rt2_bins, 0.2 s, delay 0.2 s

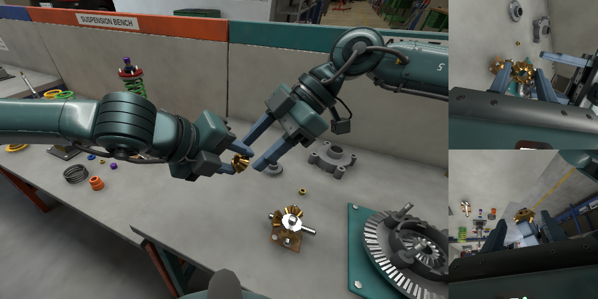R 398 -56 234, -11 62 -77, -98 -19 -1, 62. L 393 -26 214, 37 -68 -63, 12 -64 76, 42. Base. Camera 115 0 474, 77 0 -64, 0 -100 0

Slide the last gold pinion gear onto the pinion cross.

0 127 134 121 128 128 128 112 128 128 128 128 128 128 179 128 128 128
